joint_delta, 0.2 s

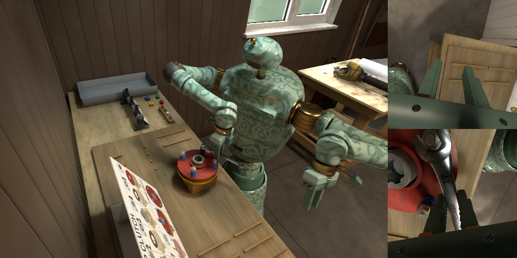R joints 122 8 -102 110 132 -90 28, 378 28 160, 4 0 -100, -99 -12 -4, 18. L joints 97 89 -66 132 127 -121 -27, 400 413 220, 30 15 -94, 91 -35 24, 32. Torso joints 265. Base. Camera 988 414 832, -60 -52 -61, -69 72 5

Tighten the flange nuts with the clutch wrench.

R499491501495501501502489 B500500500
